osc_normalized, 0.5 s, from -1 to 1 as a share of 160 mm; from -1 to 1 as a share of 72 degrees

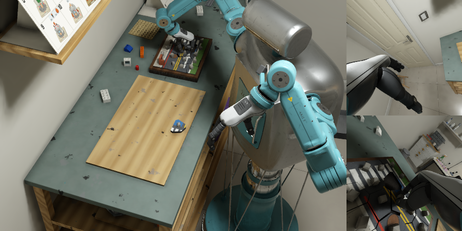R 117 -618 54, 0 0 -100, -96 30 0, 3, tips 16 33 124, 16 59 126, 7 44 72. L 387 310 533, 0 0 -100, -100 0 0, 96, tips 15 12 123, 21 -106 124, 4 -106 125. Base. Camera 865 1055 1509, -27 -64 -72, -93 37 2

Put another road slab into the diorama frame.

[0.006, 0.005, -0.022, 0.000, 0.000, 0.004, 0.97, -0.008, -0.004, 0.002, 0.000, 0.000, 0.000, 0.000, 0.000, 0.000, 0.000, 0.000, 0.000, 0.000, 0.000, 0.000, -1.00, 0.000, 0.000, 0.000, 0.000, 0.000, 0.000, 0.000, 0.000, 0.000, 0.000, 0.000, 0.000]
